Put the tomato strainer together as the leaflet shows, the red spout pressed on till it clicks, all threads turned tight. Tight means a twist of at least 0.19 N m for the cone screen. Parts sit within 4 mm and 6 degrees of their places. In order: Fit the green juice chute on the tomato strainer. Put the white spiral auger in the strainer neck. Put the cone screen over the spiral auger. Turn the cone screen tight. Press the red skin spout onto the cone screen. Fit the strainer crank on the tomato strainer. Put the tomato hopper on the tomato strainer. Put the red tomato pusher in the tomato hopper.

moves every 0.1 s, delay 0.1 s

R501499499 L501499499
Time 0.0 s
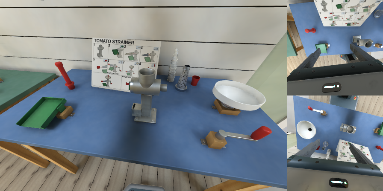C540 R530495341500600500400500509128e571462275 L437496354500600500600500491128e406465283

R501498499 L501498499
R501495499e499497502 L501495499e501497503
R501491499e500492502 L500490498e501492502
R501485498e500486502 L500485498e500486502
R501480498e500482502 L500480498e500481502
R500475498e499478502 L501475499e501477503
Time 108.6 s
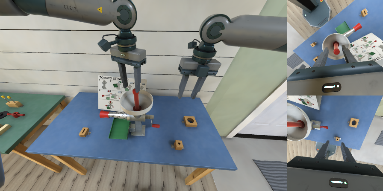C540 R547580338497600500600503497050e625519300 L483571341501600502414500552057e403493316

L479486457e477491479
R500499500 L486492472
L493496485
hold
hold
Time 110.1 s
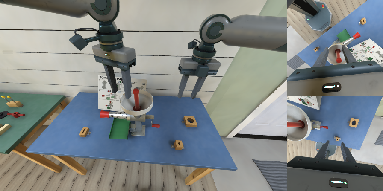C540 R547580339497600500600503497050e625519300 L476566328501600501414500552057e393488307

done
